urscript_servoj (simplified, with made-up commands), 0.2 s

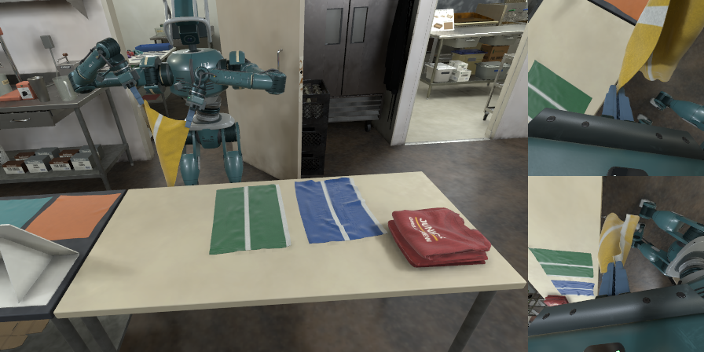R joints 98 47 -66 103 115 -105 -48, 407 -169 1172, -6 27 -96, -93 -37 -5, 2. L joints 89 32 -79 122 73 -77 21, 416 0 1065, 37 -38 -85, -90 -38 -22, 2. Torso joints 415. Base. Camera 1582 293 1524, -85 1 -53, 4 100 -5
right: servoj([1.7107, 0.8253, -1.1532, 1.7939, 1.9998, -1.8344, -0.8414])
right: rq_move(251)
left: servoj([1.5603, 0.5538, -1.3777, 2.1345, 1.2686, -1.3387, 0.3663])
left: rq_move(251)
set_torso([0.415])
set_base([0.000, 0.000, 0.0000])

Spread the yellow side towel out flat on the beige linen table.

right: servoj([1.6974, 0.8459, -1.1953, 1.8640, 1.9366, -1.8404, -0.7508])
right: rq_move(255)
left: servoj([1.5891, 0.5133, -1.3944, 2.0817, 1.3691, -1.4122, 0.2743])
left: rq_move(255)
